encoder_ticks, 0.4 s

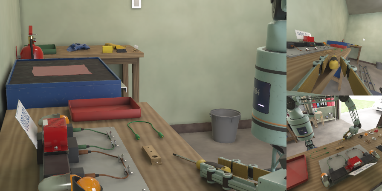R joints -67 83 71 -49 104 -19, 520 522 20, 42 -91 -7, -91 -42 -1, 52. Torso joints 265. Camera 909 1420 434, -21 -95 -23, -98 22 0
1284,2994,2851,1487,3227,1831,52,265

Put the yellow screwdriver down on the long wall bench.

1273,2983,2843,1490,3241,1818,52,265
